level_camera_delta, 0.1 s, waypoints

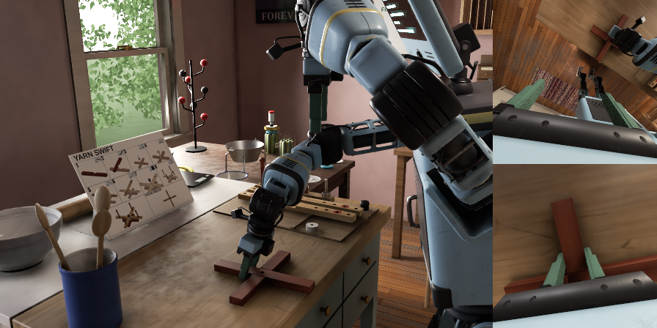R -15 630 1183, -26 96 15, 49 0 87, 35. L 135 180 937, 0 100 0, 24 0 97, 110. Base. Camera 645, -1 27 96, 100 3 0

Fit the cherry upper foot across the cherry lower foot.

R499503504500502499490 L499500500500500500500 B500500500
